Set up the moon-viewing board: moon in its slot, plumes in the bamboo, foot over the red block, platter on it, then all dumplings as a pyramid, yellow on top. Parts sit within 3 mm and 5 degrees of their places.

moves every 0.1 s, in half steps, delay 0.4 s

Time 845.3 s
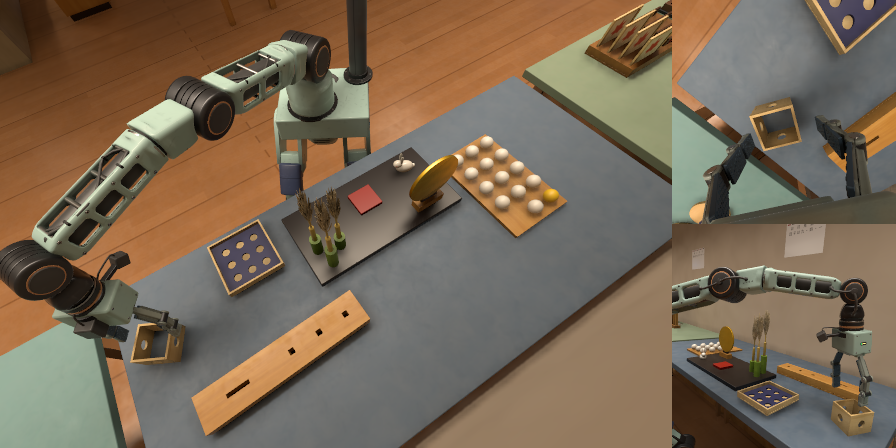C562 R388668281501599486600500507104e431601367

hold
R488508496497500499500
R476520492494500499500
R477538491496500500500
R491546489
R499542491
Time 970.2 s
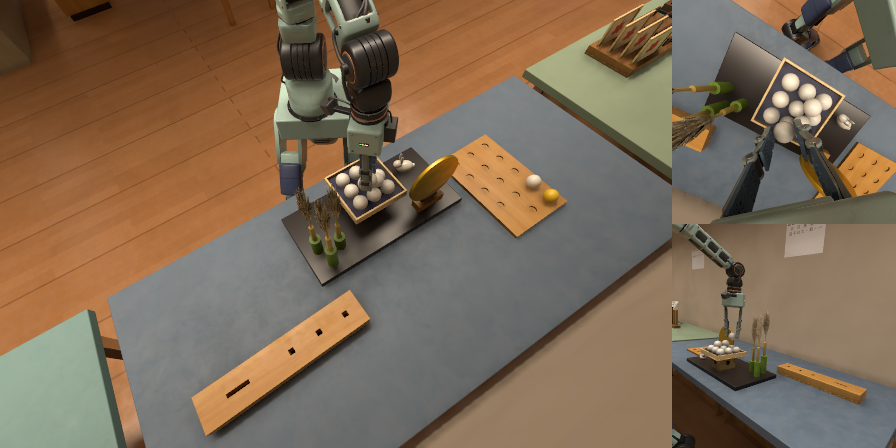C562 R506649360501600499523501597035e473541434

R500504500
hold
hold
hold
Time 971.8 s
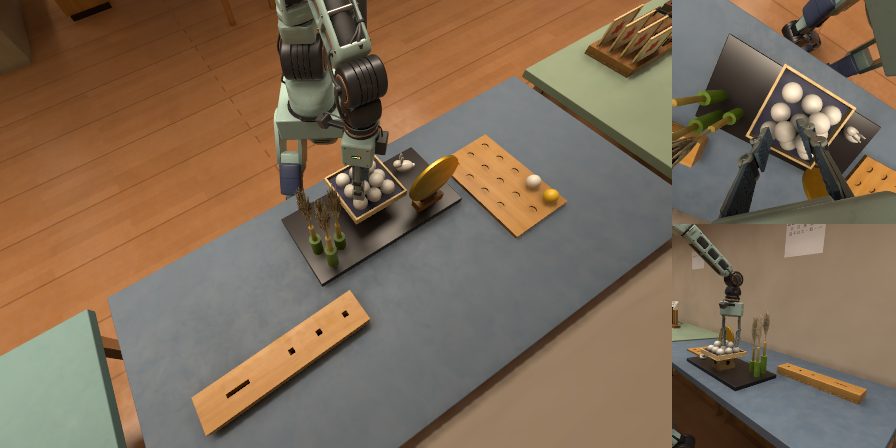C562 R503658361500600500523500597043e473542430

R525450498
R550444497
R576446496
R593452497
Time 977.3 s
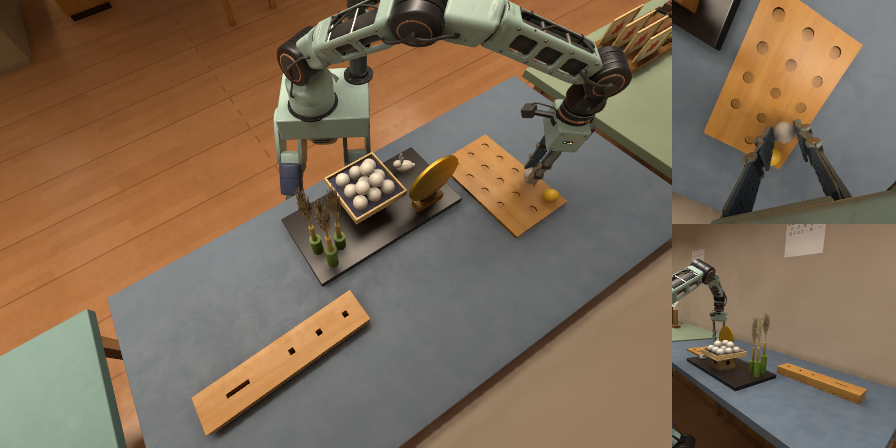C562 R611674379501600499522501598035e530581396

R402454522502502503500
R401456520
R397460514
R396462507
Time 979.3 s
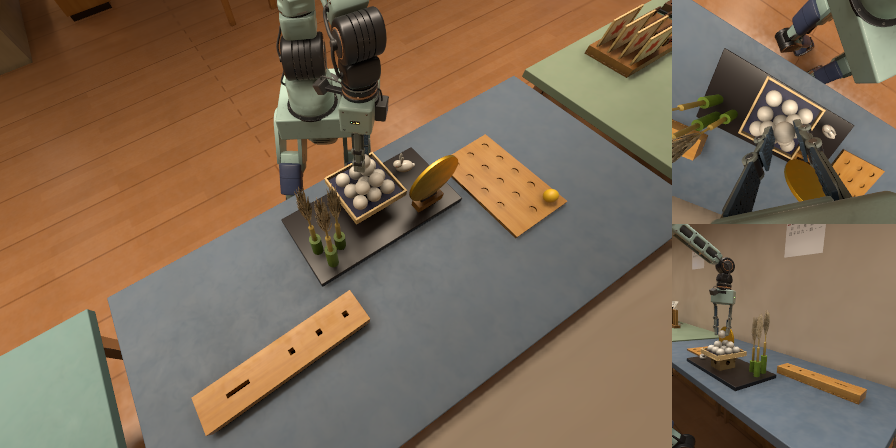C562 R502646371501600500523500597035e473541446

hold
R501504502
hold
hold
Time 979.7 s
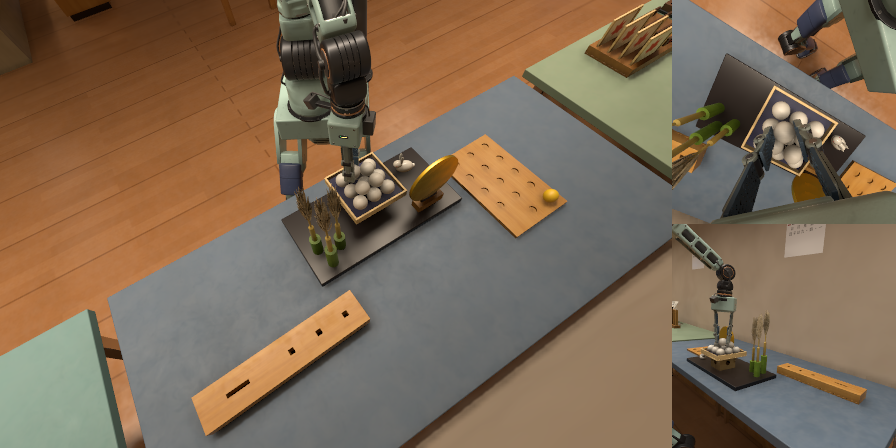C562 R498653370500600500523500597035e473540443

hold
R500510500
R499520503
R499518503
R500508500500500500510
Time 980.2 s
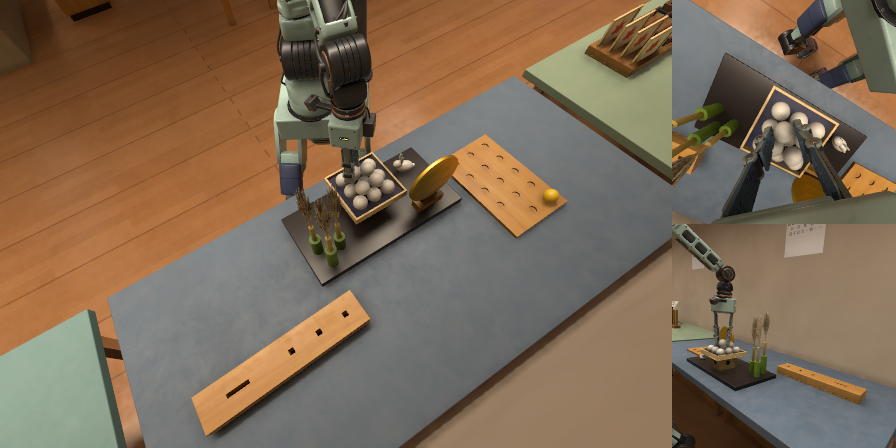C562 R498654370500600500523500597035e473540442

R500502500500500500507
hold
hold
R500498500
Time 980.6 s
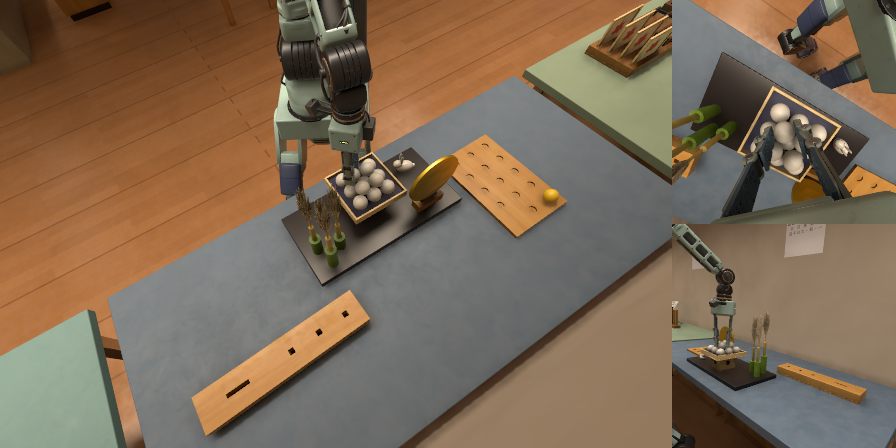C562 R498657370500600500523500597035e473541441

R500482500
R504464500500500500510
R525452498
R549446495
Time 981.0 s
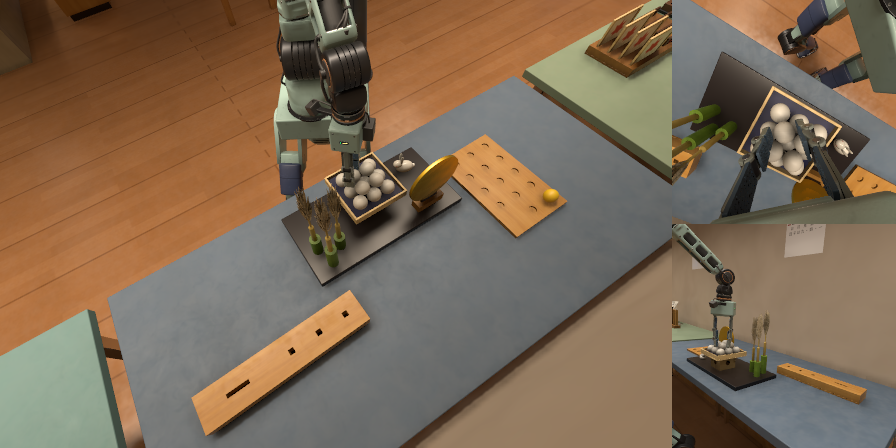C562 R498658370500600500523500597042e473541440

R573450491
R592458491
R602466489
R605472490
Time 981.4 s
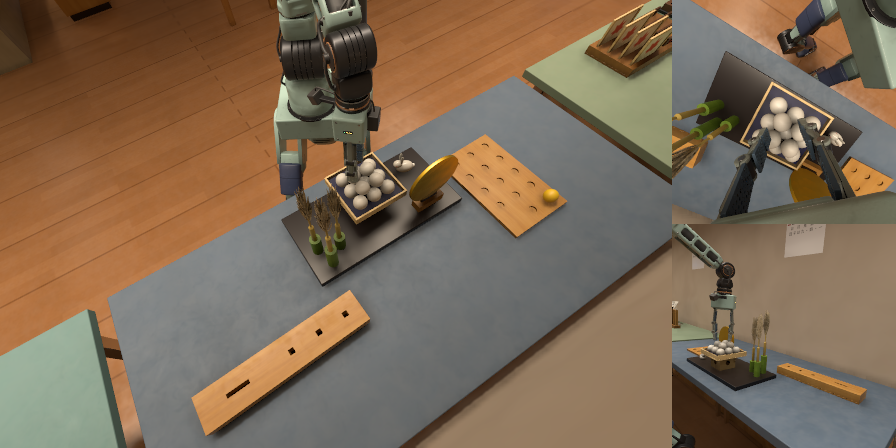C562 R501649370500600500523500597052e473540444

R605476490
R605480490
R608488490
R609498492
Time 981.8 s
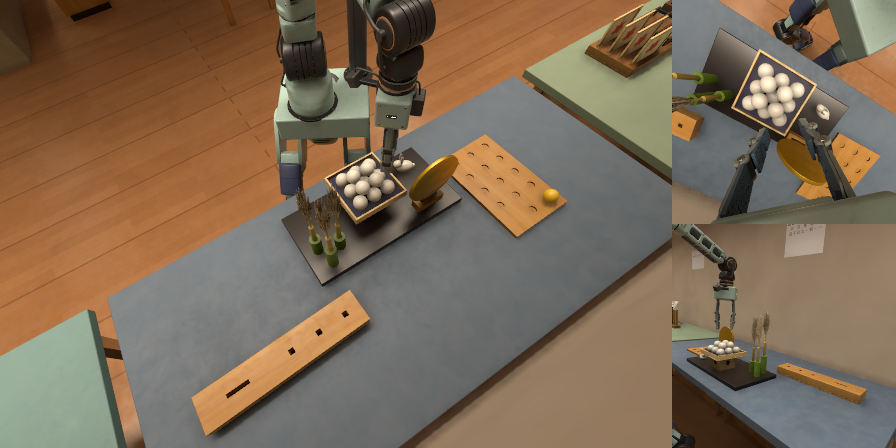C562 R522640368499600500523500597052e475541438

R607512496499498498500e539528423
R604526500e548534427
R602536499
R600540500
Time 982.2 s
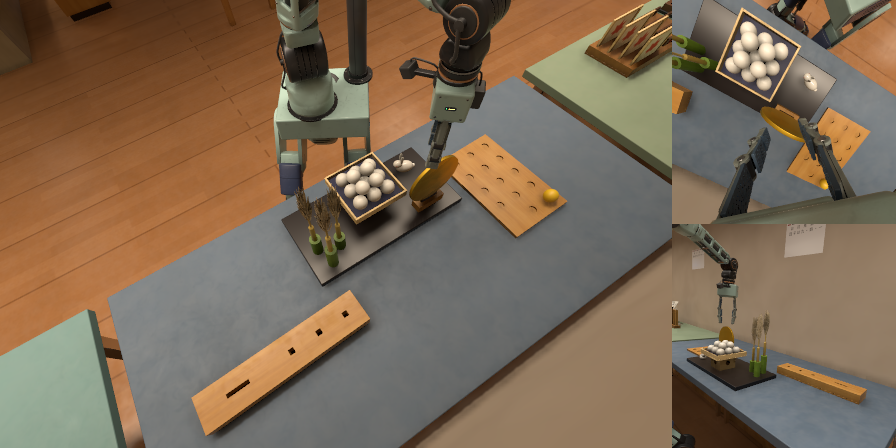C562 R545636366499600500523500597052e480543423

R599544499
R598544497
R600544498
R599544496499498498500
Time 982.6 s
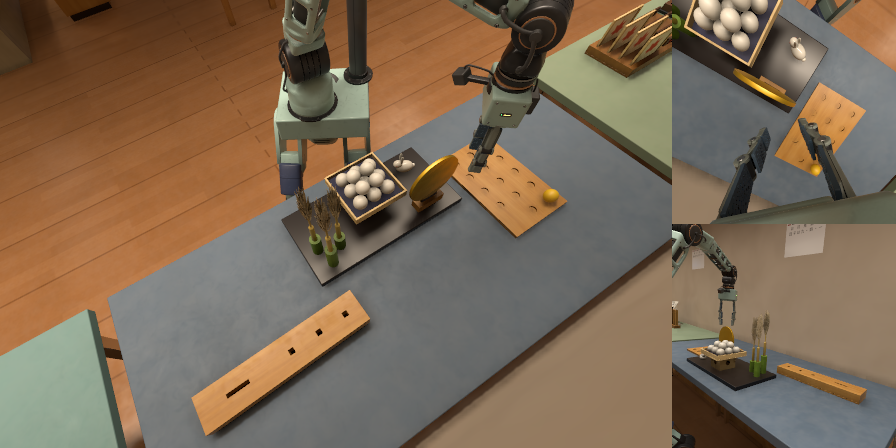C562 R568642366499600500522500597052e491551407

R598548497
R598548497
R595548496
R592550498
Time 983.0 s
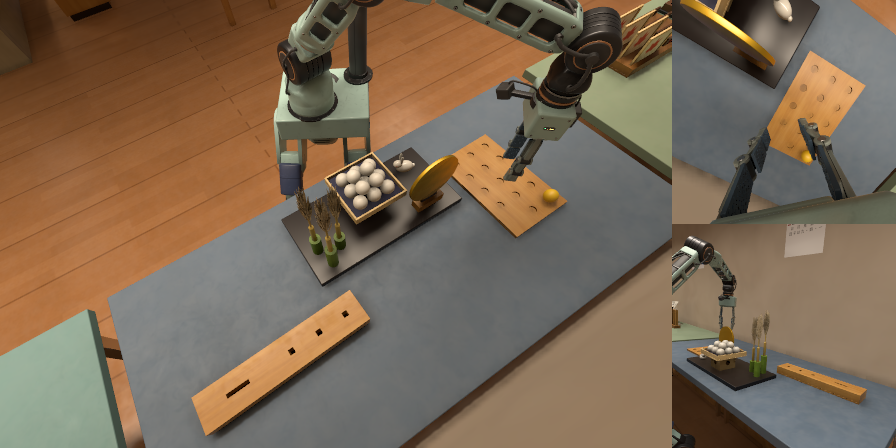C562 R590652366499600501522500597052e508563397

R576548496
R562542496
R543536496
R527532497
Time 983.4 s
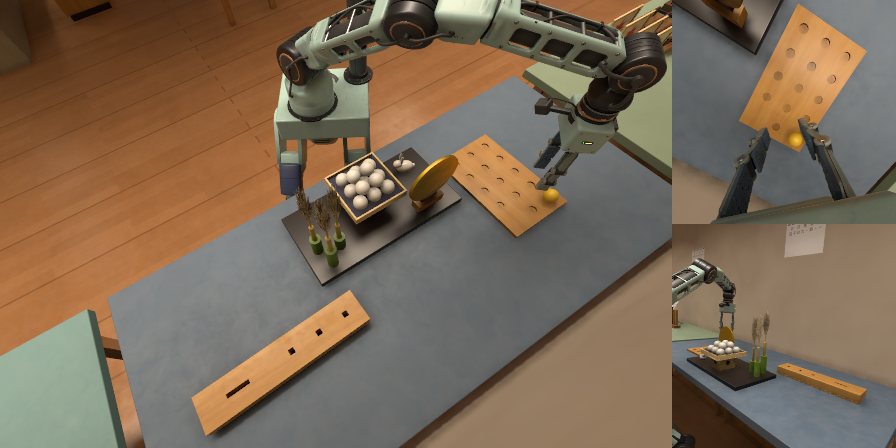C562 R612663366499600501522499598052e527581394

R513522499
R506516498
R502508499
R500504500
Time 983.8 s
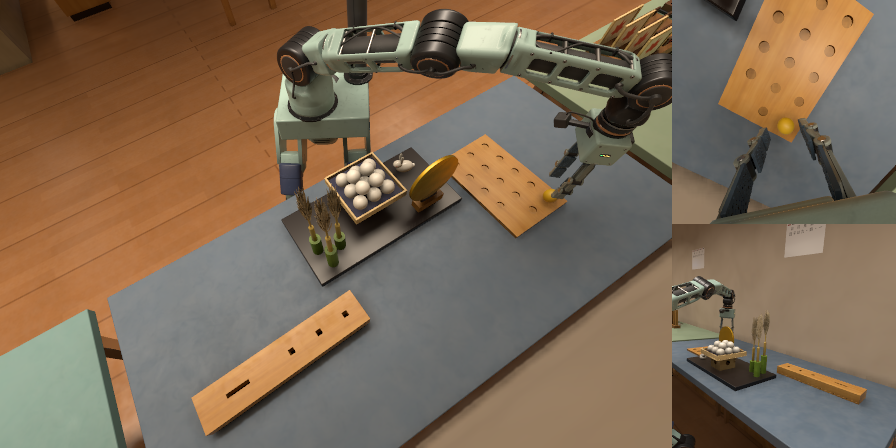C562 R624672365499600500522500598052e541599397

hold
R500500500
hold
hold
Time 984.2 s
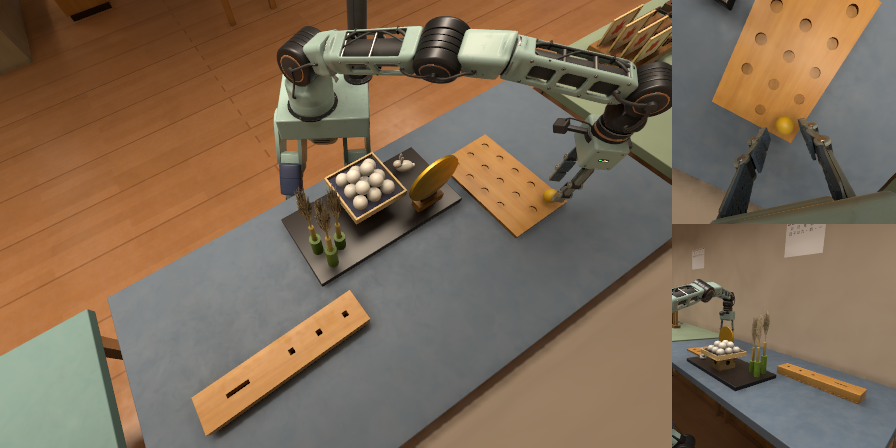C562 R625675365500600500522500598052e543603397

R500514500
R500530500
R500534500
R498530501
R500518500
R500508500
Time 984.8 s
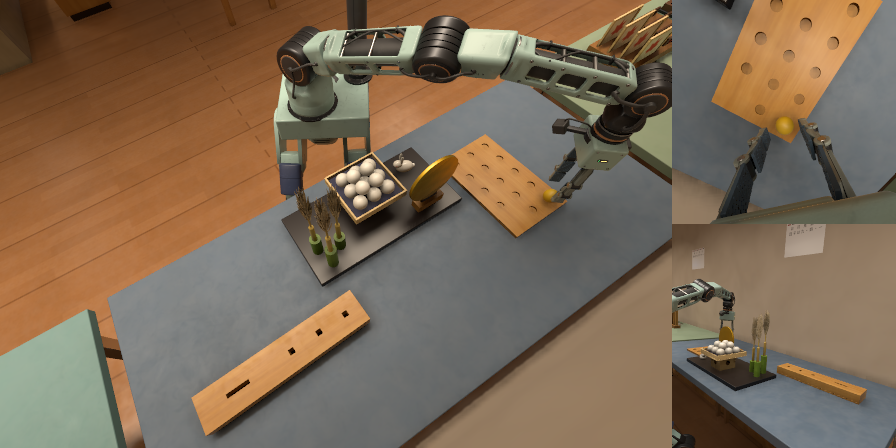C562 R625676365500600500522500598052e543602397

R500502500
hold
hold
R500500500499500498479
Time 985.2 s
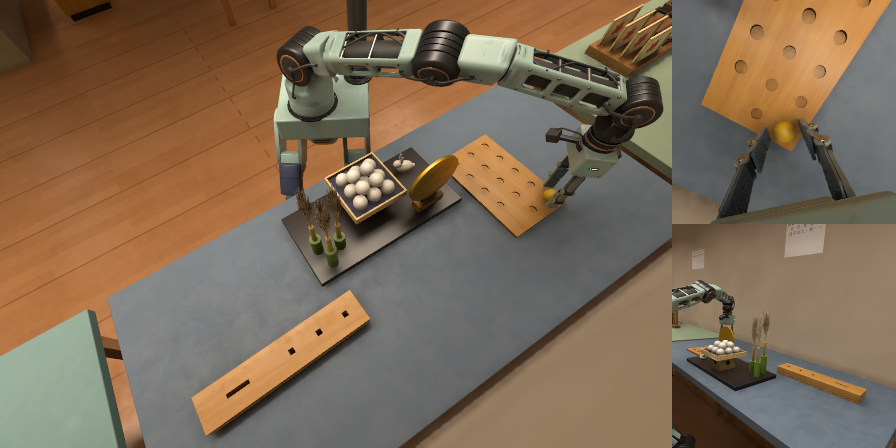C562 R625682365500600500522500598052e543604396

hold
hold
hold
R500498500
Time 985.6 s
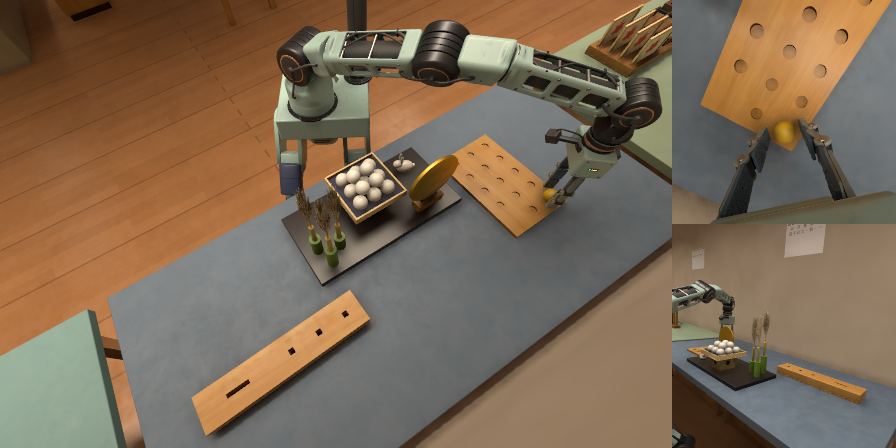C562 R625682365500600500522500598052e543604396

R497484499
R490466499500500500495
R467446500
R441436500
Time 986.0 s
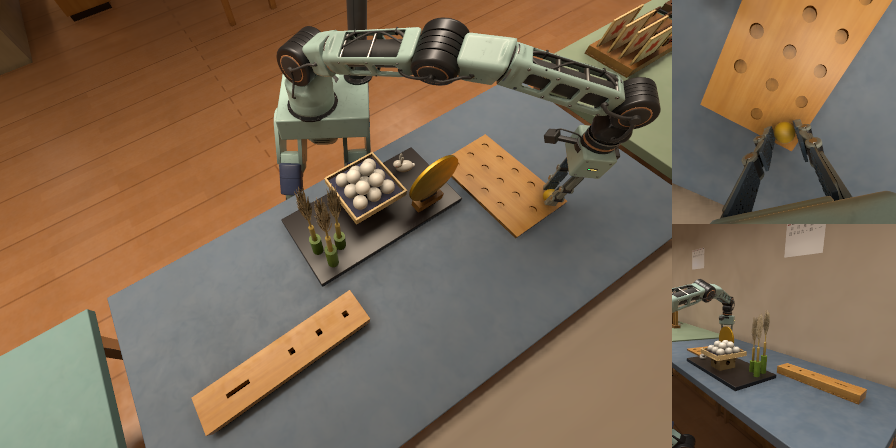C562 R625682365501600500522500598035e542602396

R424432496
R417436496
R412440497e422422493
R410442496
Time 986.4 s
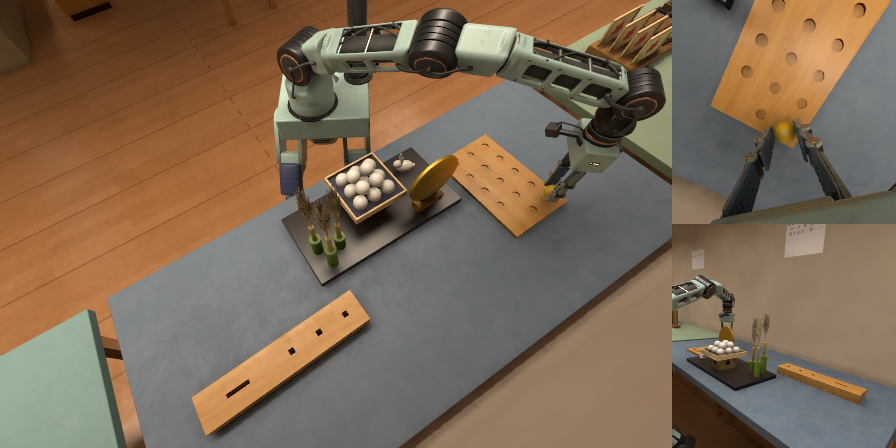C562 R621676365501600499522500598035e538595395

R409444494
R410446496502500503500
R410448493
R409448492
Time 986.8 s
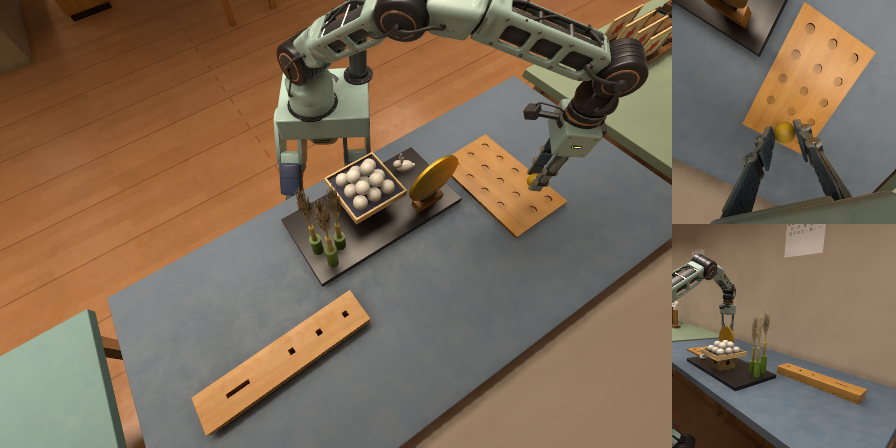C562 R604661365502600499522501598035e521575394

R406448491501502502500
R406450491
R406452491
R406456491
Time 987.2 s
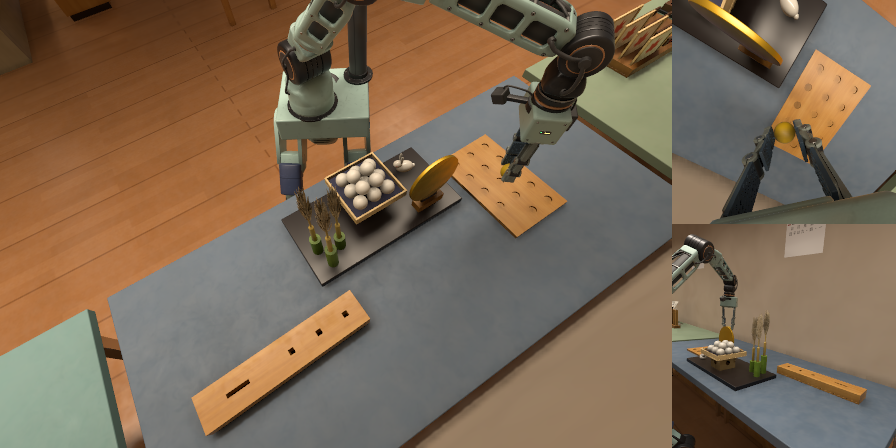C562 R584650363501600499522500598035e504560397

R402460491
R400468495
R400486502
R398502511
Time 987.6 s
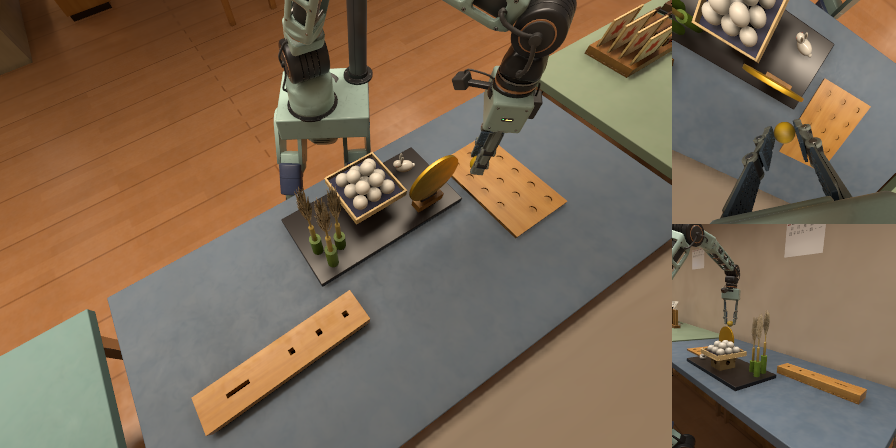C562 R563639361501600499523501597035e489550407

R399516520
R401526523501502502500
R405532523
R411532521
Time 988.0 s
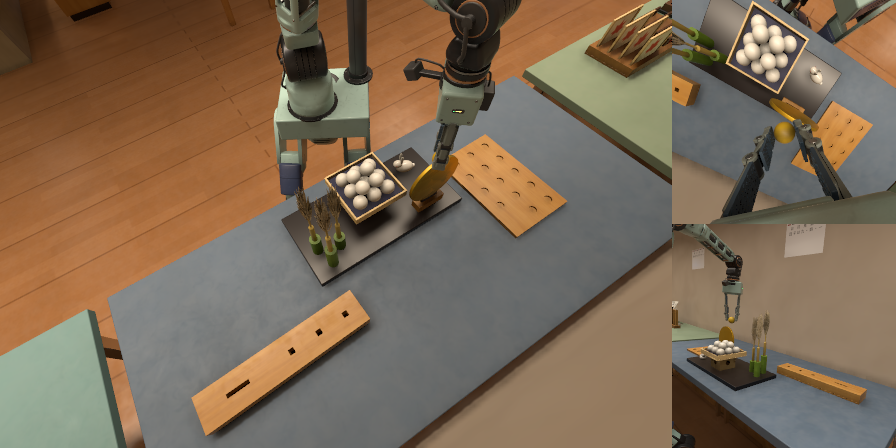C562 R541632360501600499523500597035e479544421

R425532520
R441532516
R463532509
R478528507
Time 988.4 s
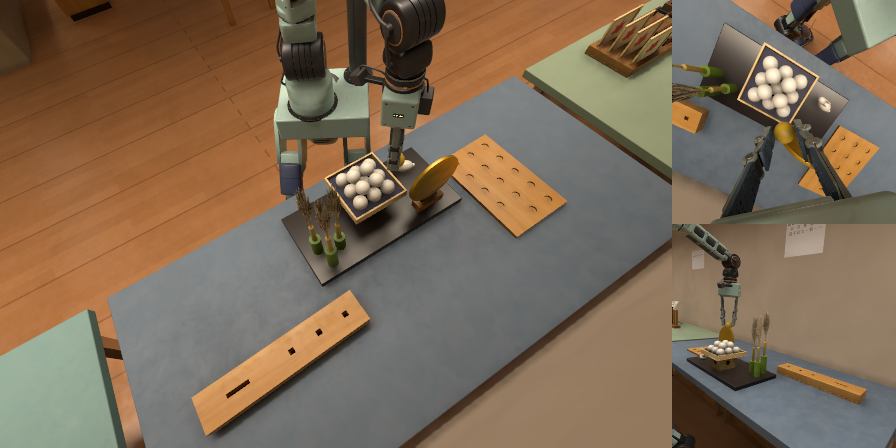C562 R519638365501600500523500597035e475541436

R490520504
R498514501
R500508500
R500504500
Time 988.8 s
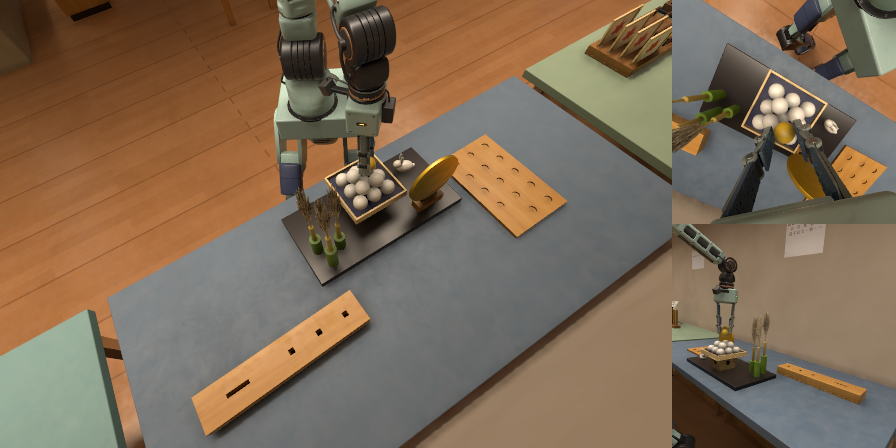C562 R506645368500600500523500597035e474541443

hold
hold
hold
R501508497
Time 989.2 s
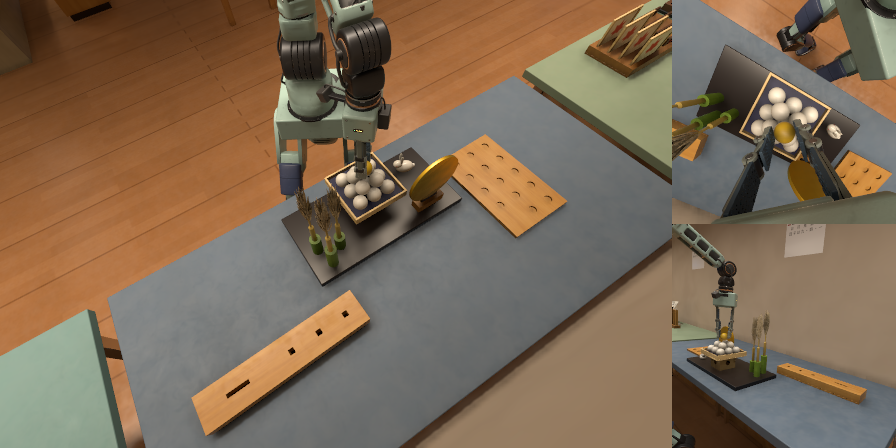C562 R504648369500600500523500597035e474541442

R501516497
R501518497
R502512499
R501508502
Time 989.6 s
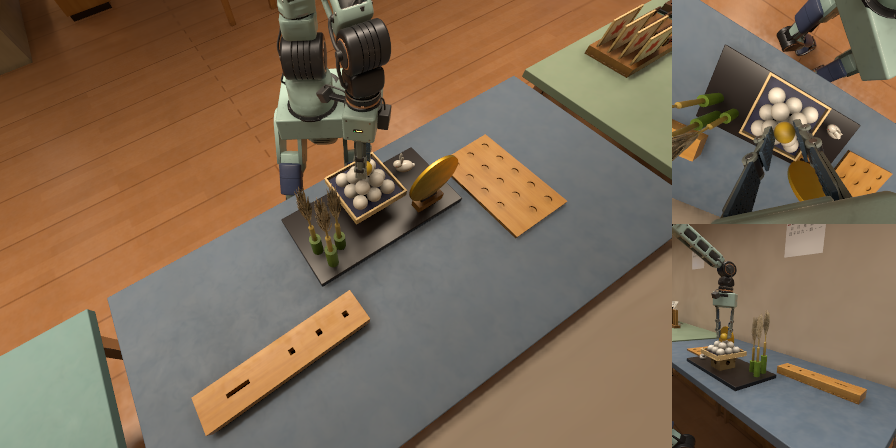C562 R504649369500600500523500597035e474541442

R500504500500500500510
R500502500500500500507
hold
R500500500
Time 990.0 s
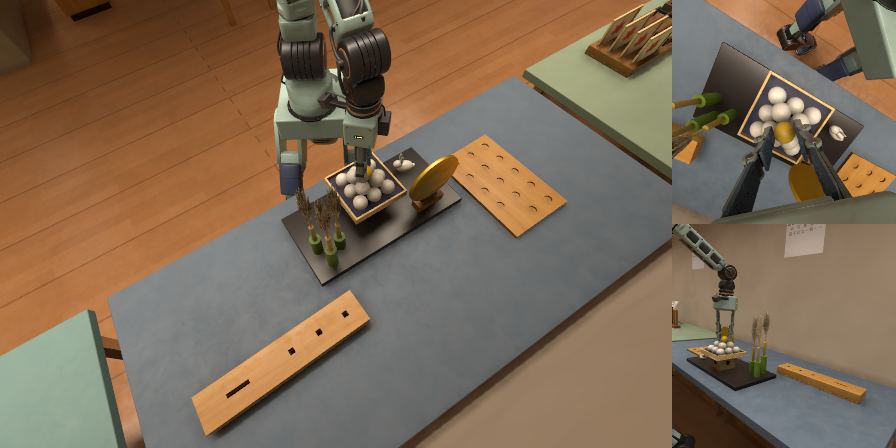C562 R505652368500600500523500597035e474541440

R500498500
R500484500
R500468500500500500538
R497446507
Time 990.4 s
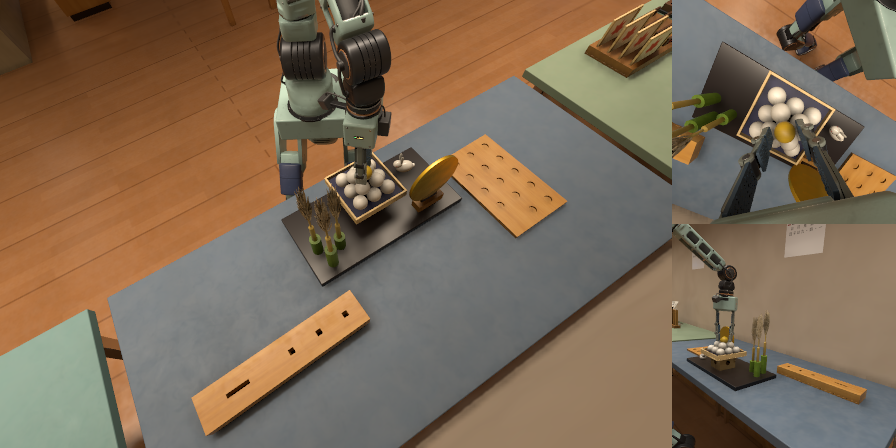C562 R505652368500600500523500597042e474541439

R494430513
R490432518
R490448518
R493460514
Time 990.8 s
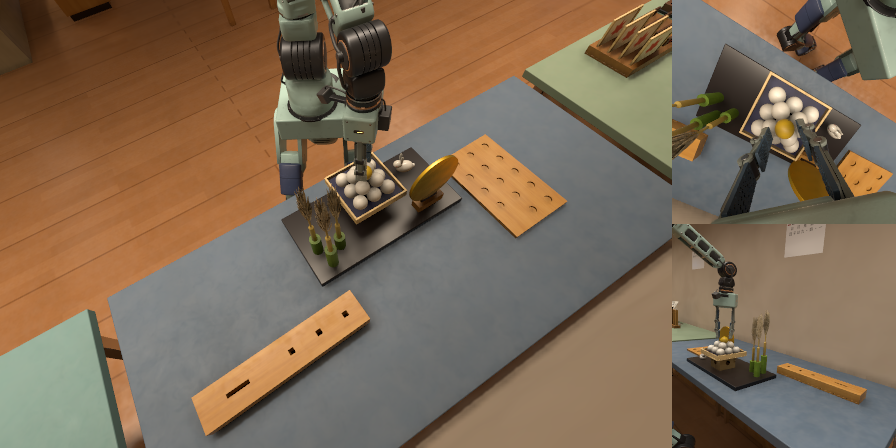C562 R505648369500600500523500597049e474541441

R496472512
R496482509
R499488506
R499494503
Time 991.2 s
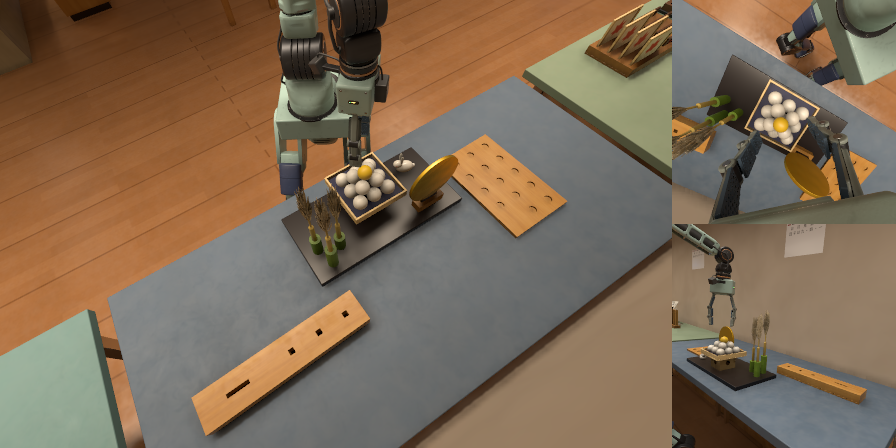C562 R503634372500600499523501597080e474541452

R500498500
hold
hold
hold
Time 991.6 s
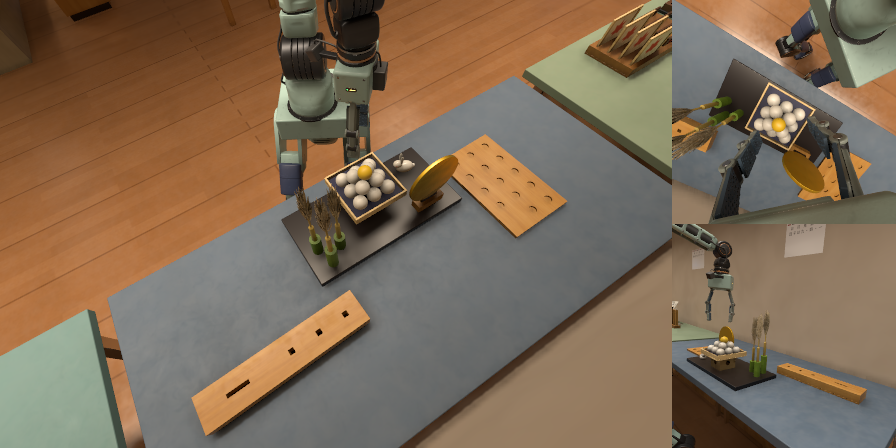C562 R502630374500600500523500597080e474542455

hold
hold
hold
hold
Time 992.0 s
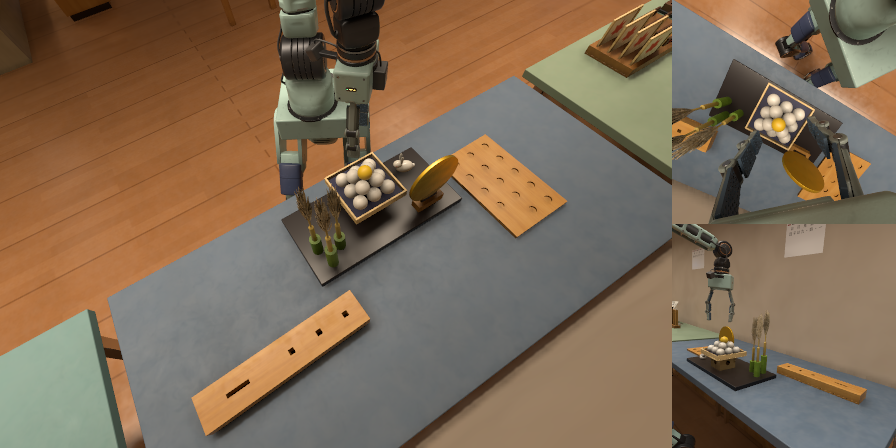C562 R502630374500600500523500597080e474541455

hold
hold
hold
hold
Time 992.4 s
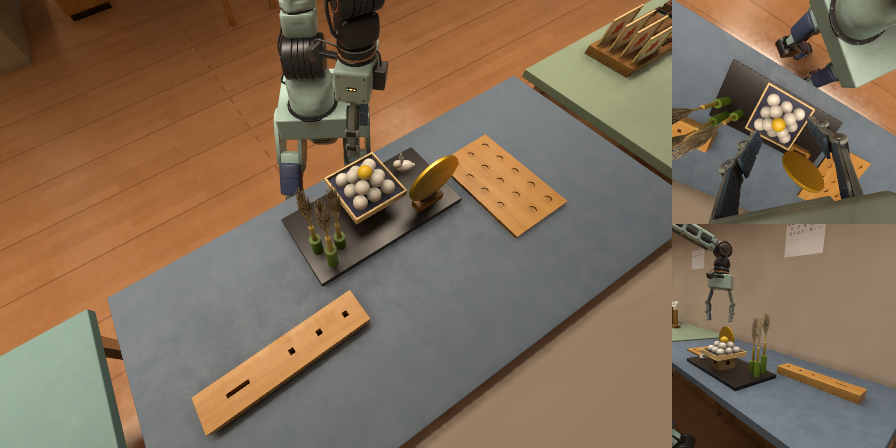C562 R502630374500600500523500597080e474541455

done
